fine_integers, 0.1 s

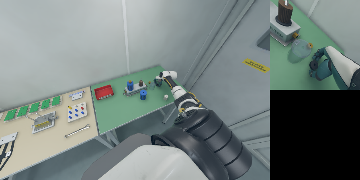R 457 -603 14, 0 0 -100, 100 -9 0, 40, tips 15 20 124, 24 74 125, 6 76 125, -10 41 59, -22 41 54. Base. Head -34 50. Camera 54 -49 701, 53 -36 -77, -56 -83 0
45743,-60268,1450,-23138,-21220,-5,3999,1480,1993,12425,2373,7431,12530,578,7553,12514,-984,4104,5894,-2196,4071,5390,0,0,0,-5971,8736

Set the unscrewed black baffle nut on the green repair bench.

45711,-60219,2334,-23133,-21223,-3,4826,1580,1493,12425,2373,7931,12530,678,7953,12514,-985,4011,6338,-2196,3971,5690,2,-9,1,-5968,8736
